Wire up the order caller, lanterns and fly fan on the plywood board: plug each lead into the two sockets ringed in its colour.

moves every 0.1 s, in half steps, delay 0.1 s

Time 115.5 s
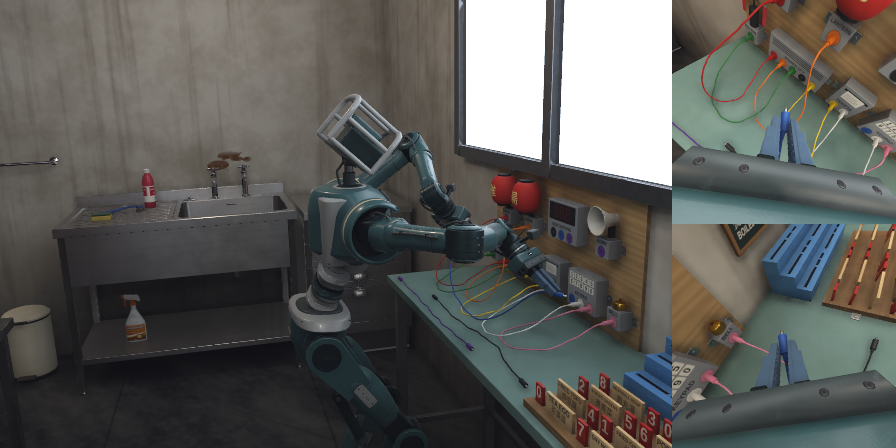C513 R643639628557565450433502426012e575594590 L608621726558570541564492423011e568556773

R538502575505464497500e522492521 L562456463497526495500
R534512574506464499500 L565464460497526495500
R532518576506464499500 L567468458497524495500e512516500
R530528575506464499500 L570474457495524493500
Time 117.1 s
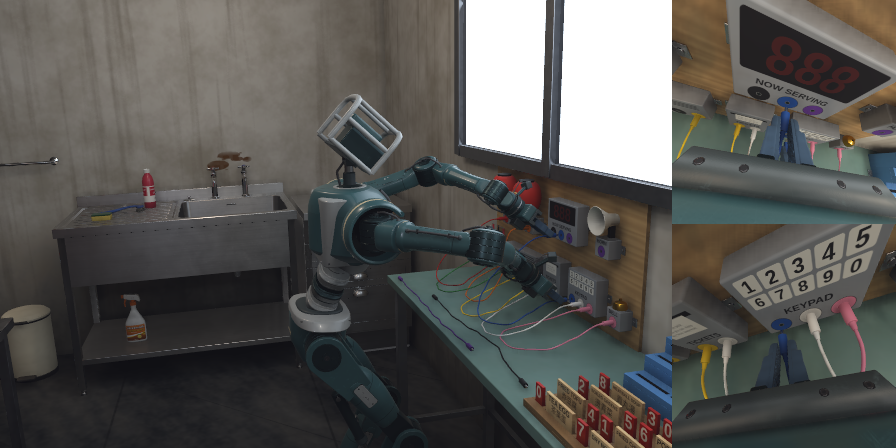C513 R665664680573563526520517404012e591601605 L663618698577563504519483403011e579575759

hold
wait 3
L500502500
hold
hold
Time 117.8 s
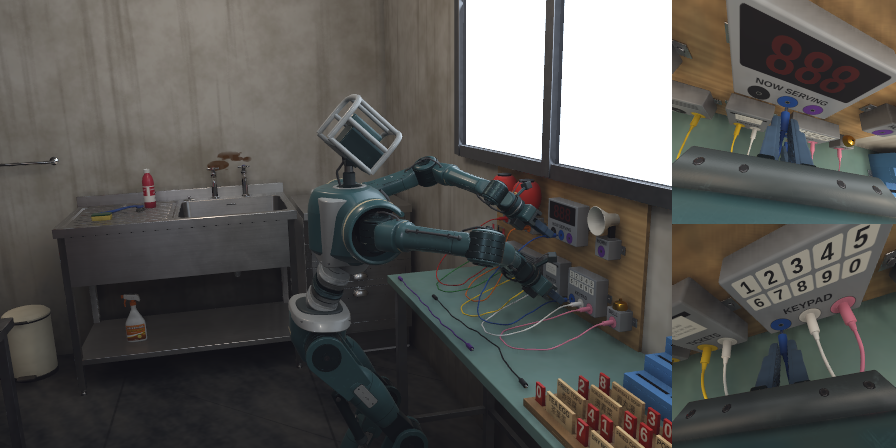C513 R665664680573563526520518404012e591601605 L662619698577563504519482403011e579575758

L500500500
hold
R504500501 L504500501
R510500500 L510500502
R516500501 L514500503
R516498503 L516500503
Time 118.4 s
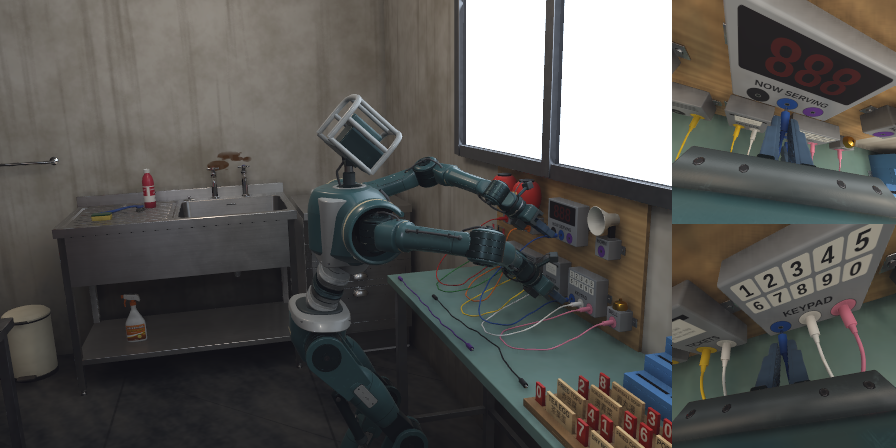C513 R667664680573563526520518404012e591601606 L664619699577563504519482403011e579576758

R516498503 L516500503
R518498504 L517500505500500498500
R524498503 L521500508
R530496504501500496500 L528500512501500496500
